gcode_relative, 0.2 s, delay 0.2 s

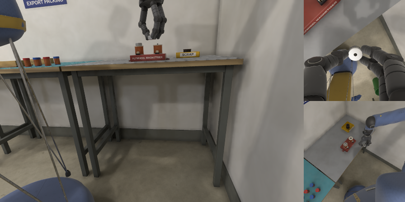R 580 -282 921, 0 0 -100, -17 -99 0, 27, tips 0 -25 176, 15 25 177, -15 24 177. Base. Camera 12 -720 845, 74 60 -31, 61 -79 -5

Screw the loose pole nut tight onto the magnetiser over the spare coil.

G91 G1 X35.3 Y16.2 Z0.7 A-0.1 B0.1 C15.0 S12.1
